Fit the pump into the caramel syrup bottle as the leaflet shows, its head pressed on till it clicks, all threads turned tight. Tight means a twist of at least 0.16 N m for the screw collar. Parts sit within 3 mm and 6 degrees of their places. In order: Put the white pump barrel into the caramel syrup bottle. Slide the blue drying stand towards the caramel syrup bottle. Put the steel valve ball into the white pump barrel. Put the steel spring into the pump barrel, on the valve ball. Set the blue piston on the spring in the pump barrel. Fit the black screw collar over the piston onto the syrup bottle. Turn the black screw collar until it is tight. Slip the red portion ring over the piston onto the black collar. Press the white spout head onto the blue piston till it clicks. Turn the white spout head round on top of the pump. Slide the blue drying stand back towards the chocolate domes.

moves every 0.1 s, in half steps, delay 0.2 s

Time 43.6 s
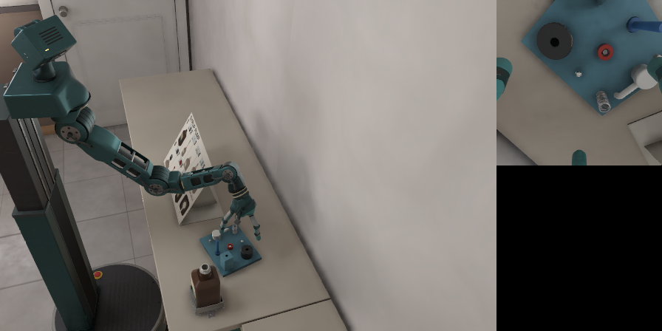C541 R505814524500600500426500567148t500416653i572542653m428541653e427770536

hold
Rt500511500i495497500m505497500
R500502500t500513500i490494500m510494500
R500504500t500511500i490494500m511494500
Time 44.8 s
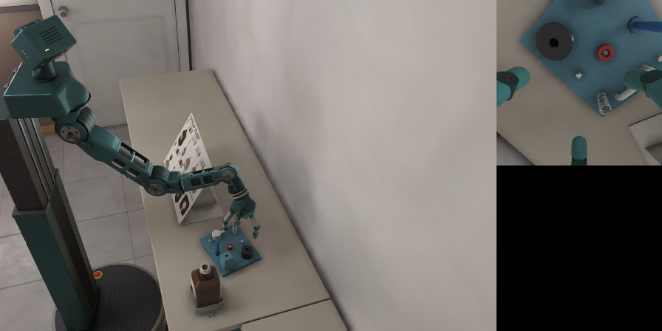C541 R505815524500600500426500567094t500440653i547527653m455526652e427770536

R500504500t500509500i490494493m510494489
Rt500508500i490494488m511494486
R500502500t500511496i489494486m510494490
R500502500t500512491i490494491m509495495
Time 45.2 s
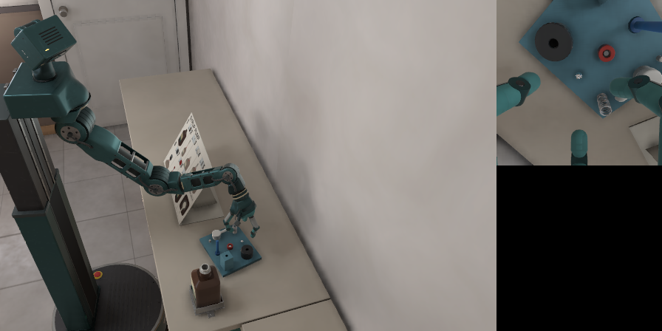C541 R505816524500600500426500567065t500450653i533519646m470518642e426770536

R500504500t500511488i491495495m508495498
Rt500512488i492495499m510494500
R500502500t500510493i491495500m504497500
R500502500t500508496i496497500m505497500
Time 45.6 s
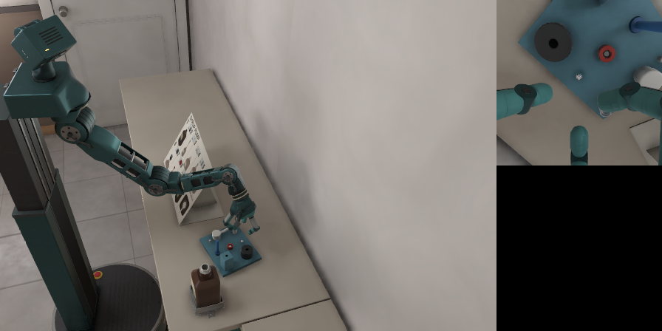C541 R505817524500600500426500567038t500466640i522513637m481511637e426770536

R500504500t500506499i496497500
R500504500t500505500
Rt500504500
R500502500t500506500
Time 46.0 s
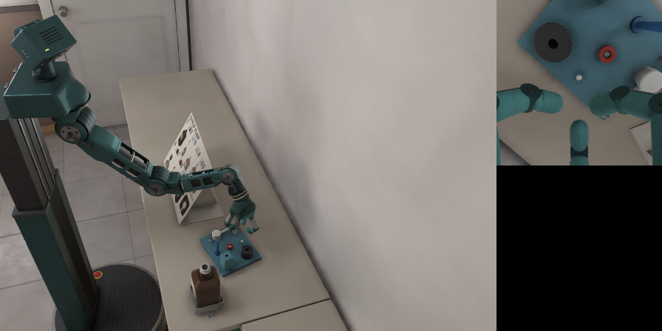C541 R505817524500600500426500567022t500476637i516509637m485509637e426770536

R500504500t500506500
Rt500501499i498499499m502499499
R498504501t500504497i493496495m506496495
Rt500501500i500500499m499500500
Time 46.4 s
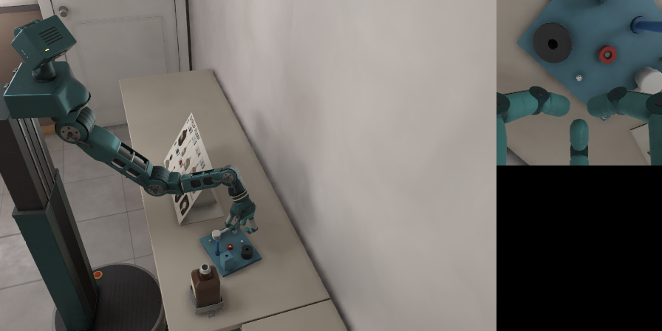C541 R505818524500600500426500567018t500481636i515509637m486508636e426770536

R500502500i502501501
R500502500
hold
hold
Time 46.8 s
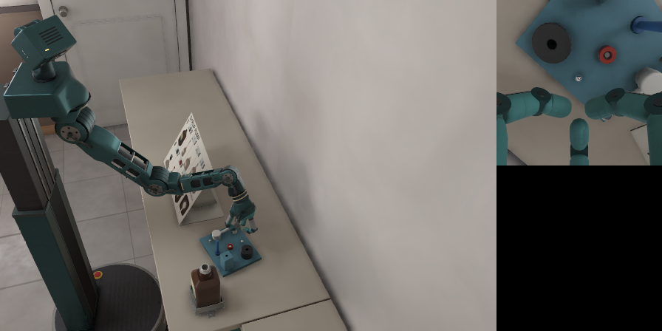C541 R505819524500600500426500567017t500483636i514508636m486508636e426770536

hold
hold
hold
R500502500
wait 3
R501522502
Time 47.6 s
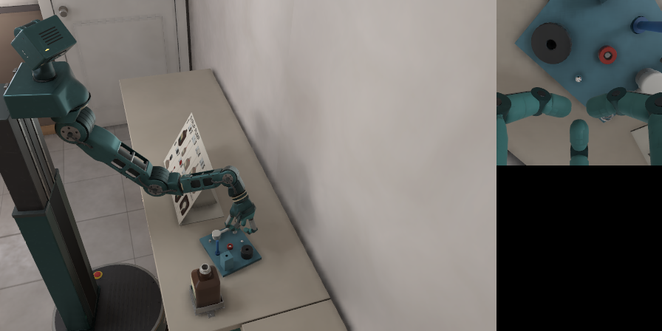C541 R505819524500600500426500567017t500483636i514508636m485508636e426770536

R502546504
R502566504
R501576502
R500570500
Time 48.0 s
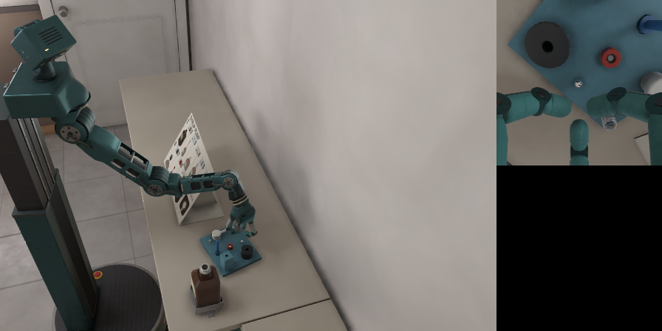C541 R505827524500600500426500567017t500482636i514508636m485508636e426771536

R500554500
R500534500
R500520500
R500510500500500500500
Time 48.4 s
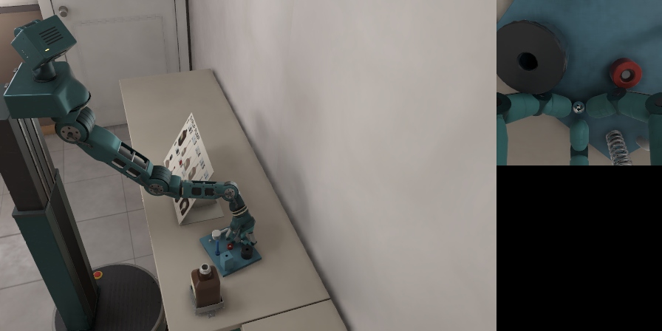C541 R505840524500600500426500567017t500482636i514508636m485508636e427770536

hold
hold
Rt500503501i498499501m502499501
Rt500505501i496498501m504498501
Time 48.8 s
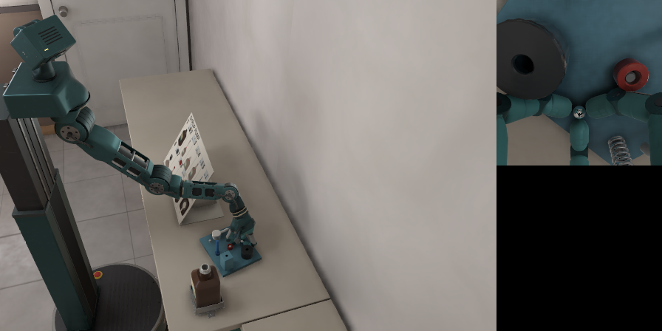C541 R505840524500600500426500567017t500483636i514508636m485508636e427769536

hold
R497506499t500504500i496498500m504498500
Rt500499500i501500500m504497500
Rt500500499i499499499m501499499
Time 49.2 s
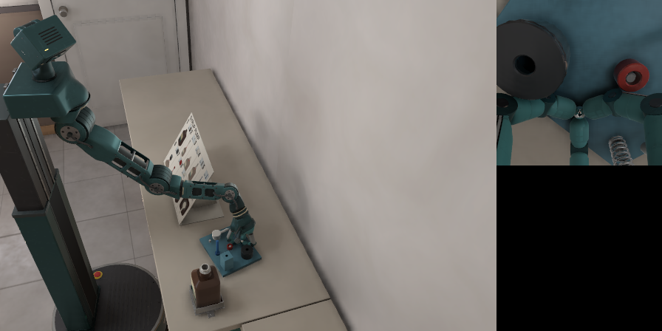C541 R505840524500600500426501567008t500488637i511506637m489506637e427769536

Rt500503498i495497497m504498497
Rt500507496i491495494m507496494
Rt500508495i490494493m509495493
hold
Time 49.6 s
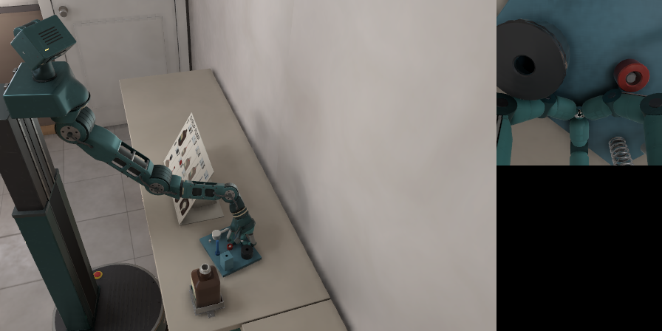C541 R505840524500600500426500567006t500488636i510506636m490506636e427769536

Rt500506496
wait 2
R497474499
R496444491
R485424470500502500500
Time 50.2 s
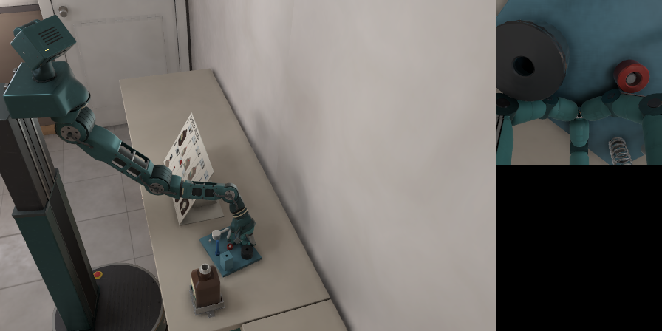C541 R505840524500600500426500567006t500489635i510506635m491505635e427770536

R472420449500504500500
R467420434500504500500
R465422428501504502500
R465424428501506502500
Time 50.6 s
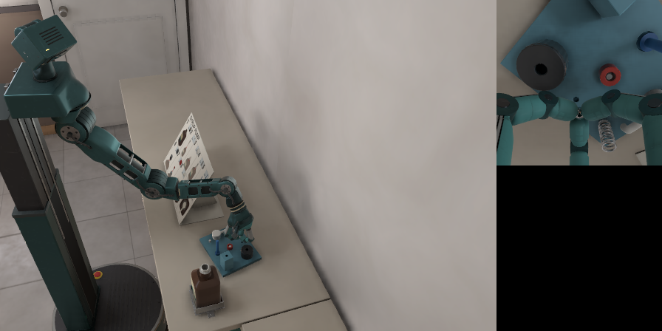C541 R501824517501600500427501568006t500489635i510506635m491505635e422774532

R464424428501506502500
R464424428499506503500
R464424428498506501500
R463430425500508500500
